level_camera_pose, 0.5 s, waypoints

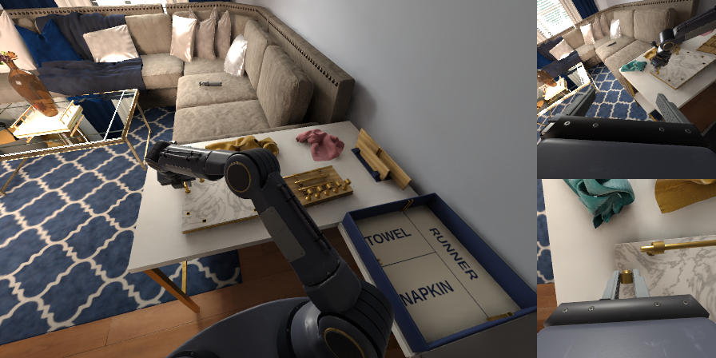R -316 603 523, -9 94 34, 97 0 25, 23. L -550 297 157, 12 42 90, 88 38 -29, 110. Base. Head -19 47. Camera 668, 0 74 68, 100 0 0
R421651381491594534597500525023 L363574289512542590588538471110 B500500500 E500500

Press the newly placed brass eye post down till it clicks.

R421648381492594534597500525034
